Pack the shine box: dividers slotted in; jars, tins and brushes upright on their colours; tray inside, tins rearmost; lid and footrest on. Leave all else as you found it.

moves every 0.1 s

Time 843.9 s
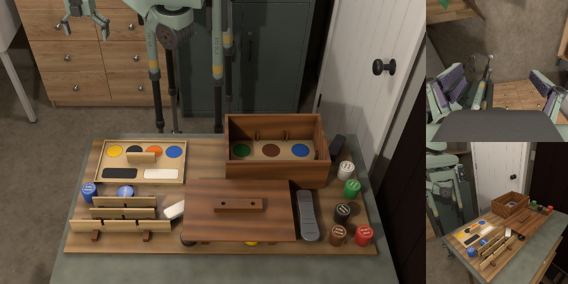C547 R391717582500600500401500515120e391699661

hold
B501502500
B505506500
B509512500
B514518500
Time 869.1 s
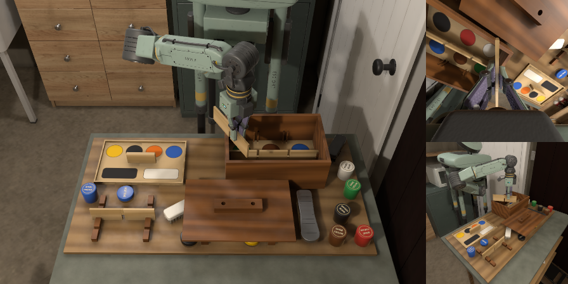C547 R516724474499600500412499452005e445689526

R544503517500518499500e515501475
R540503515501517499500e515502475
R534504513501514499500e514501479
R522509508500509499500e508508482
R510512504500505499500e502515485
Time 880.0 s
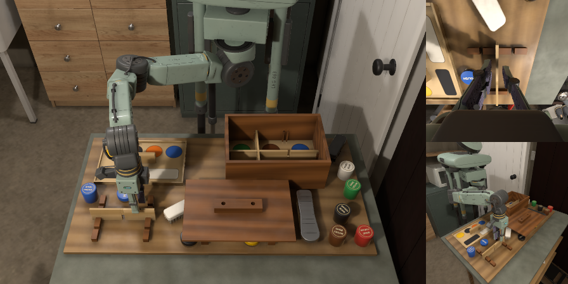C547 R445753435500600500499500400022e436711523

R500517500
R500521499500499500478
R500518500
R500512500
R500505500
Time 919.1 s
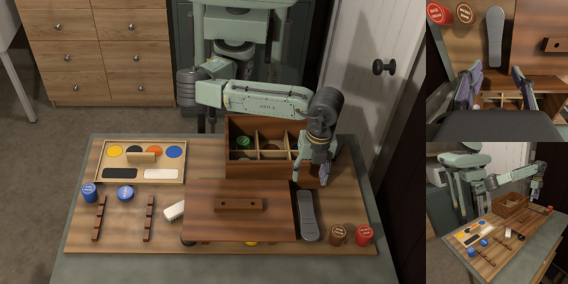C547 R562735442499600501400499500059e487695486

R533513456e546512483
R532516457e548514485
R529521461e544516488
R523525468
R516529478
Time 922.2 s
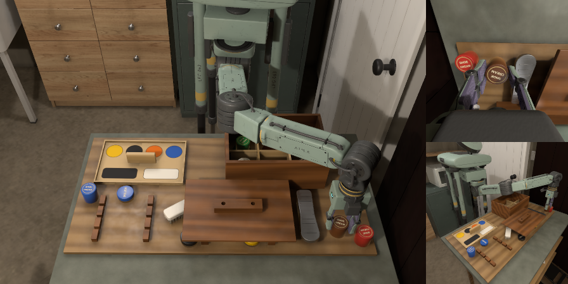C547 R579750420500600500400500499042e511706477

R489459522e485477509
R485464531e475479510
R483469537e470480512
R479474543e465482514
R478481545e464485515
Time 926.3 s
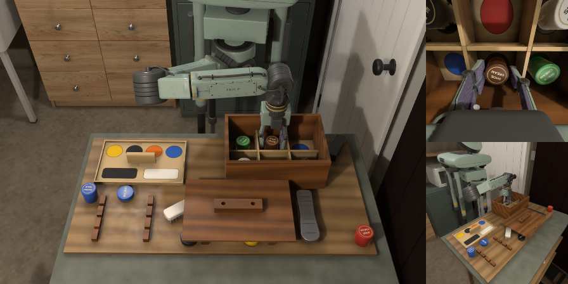C547 R543759499500600500400500500049e453706503

R501482499
R502469498
R504460494500500500515
R510459485
R517462475
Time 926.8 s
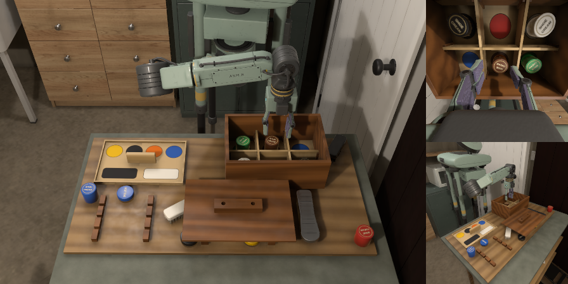C547 R546741495500600500400500500058e456700502

R523472467
R527481461e532486484
R530488456e534489482
R531493455e536494481
R530498456e535498482
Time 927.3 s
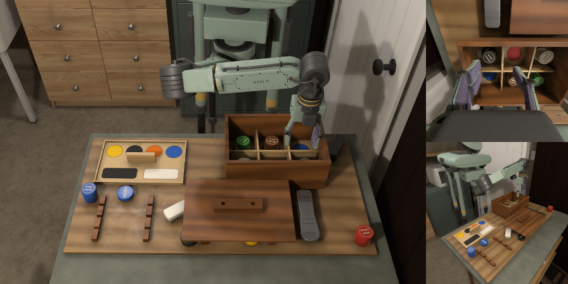C547 R561733473500600501400500500064e474694493

R530500455e536501482
R531501454e538502483
R531503455e539504484
R530505456e540505486
R531506455e542507487
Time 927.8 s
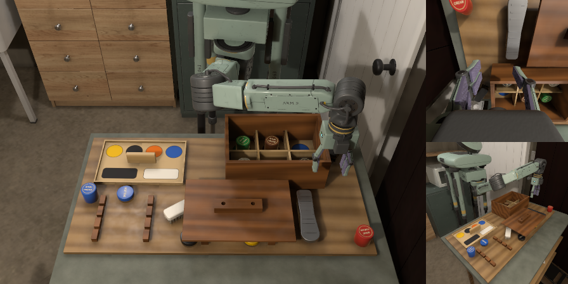C547 R577734449500600501400500500064e495695484

R531507455e545509488
R531509455e547510491
R530513456e550512493
R529517457e551514496
R526522461
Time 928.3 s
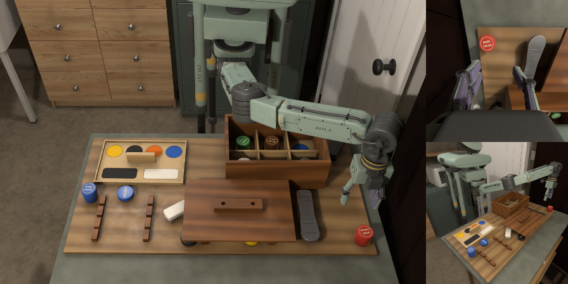C547 R592740426500600501400500500064e521701479

R522528467
R514531479
R507530489
R502521495
R501511498
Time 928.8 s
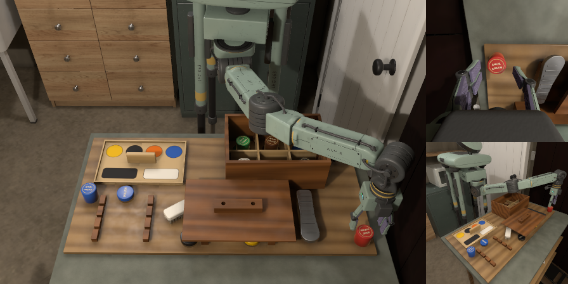C547 R598753418500600500400500500064e533710478

hold
R500501500
hold
hold
R500504500
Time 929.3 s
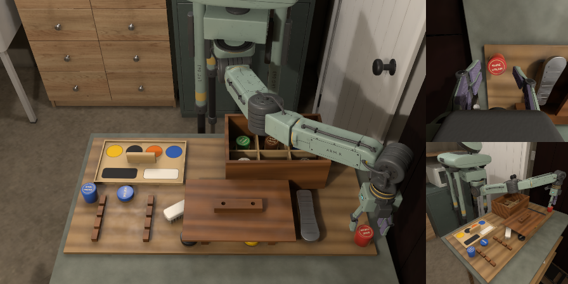C547 R598754418500600500400500500064e532710478

R500509500
R500515500
R500518500500500500460e496505497
R500517500500500500460
R500510500500500500460
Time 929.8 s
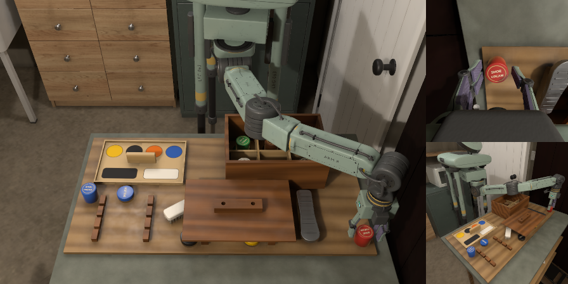C547 R598761418500600500400500500056e530713477

R500505500500500500460
R500501500500500500460
R500500500500500500460
R500500500500500500490
R500500500500500500490
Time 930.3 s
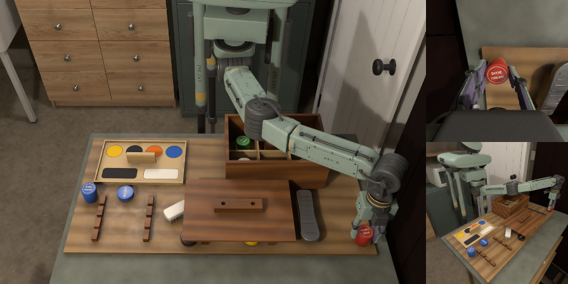C547 R598762418500600500400500500042e530714477

R500500500500500500490
hold
hold
R499493500
R499484500
R497471503
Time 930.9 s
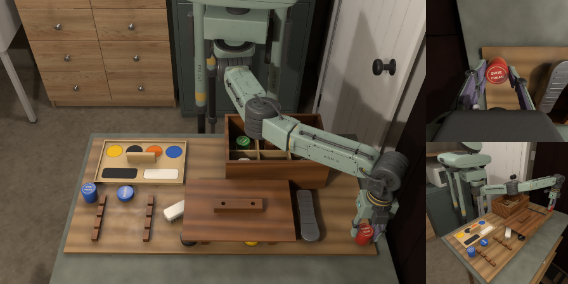C547 R597759418500600500400500500042e530713477

R494461507
R489458512e489477505
R484460517e479476505
R478466522e469479504
R474471526e462482504
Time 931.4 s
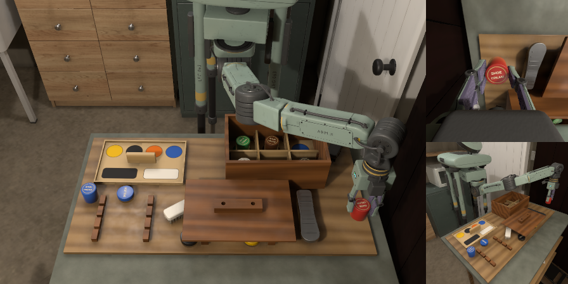C547 R591739425500600499400500500042e522701479

R470475531e456483506
R467480535e454486507
R465484537e453488510
R465488537e454490512
R464491538e454492514
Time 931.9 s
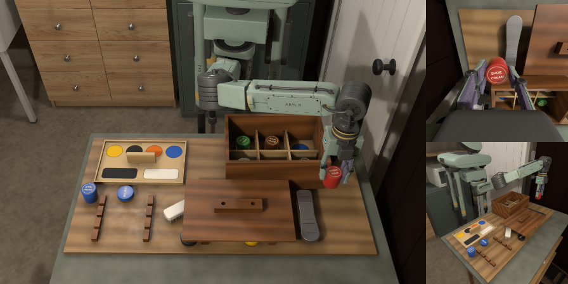C547 R573729444500600499400500500042e496694484

R463493538e455495516
R464496537e457498517
R464498538e458499519
R464501538e459501521
R464504537e460505521
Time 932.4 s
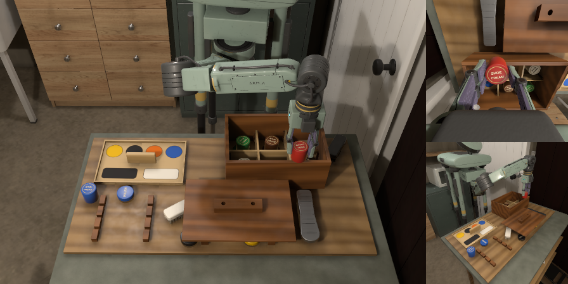C547 R554727464500600499400500500042e473692495

R468513533e464510518
R474523527e468514515
R484533516e478517508
R494536507e488517501
R499529502e494513498
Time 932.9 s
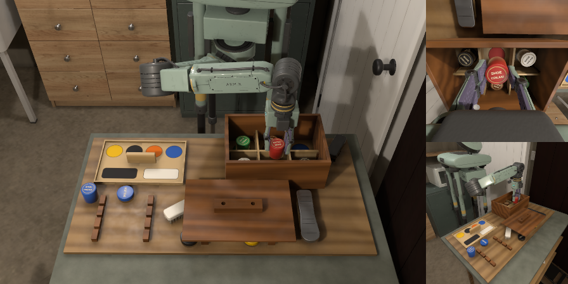C547 R543740476500600500400500500042e458699501

R500517500
R500508500
hold
hold
R500500500
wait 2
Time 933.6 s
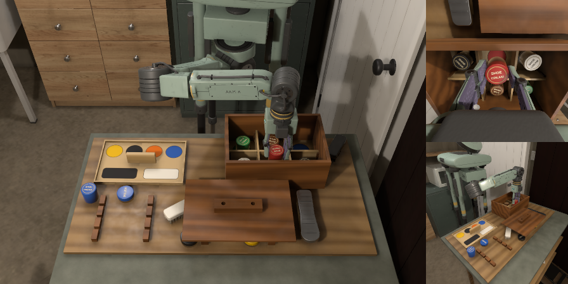C547 R543745476500600500400500500042e458702500

R500505499
R500511499
R500520500
R500525500
R500524500
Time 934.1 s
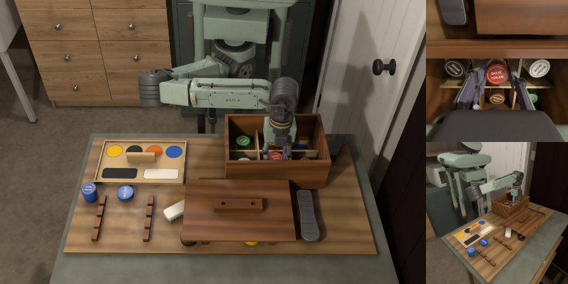C547 R543754476500600500400500500042e457706499

R500519500
R500513500e498504500
R500508500e499502500
R500503500e500500500
R500501500
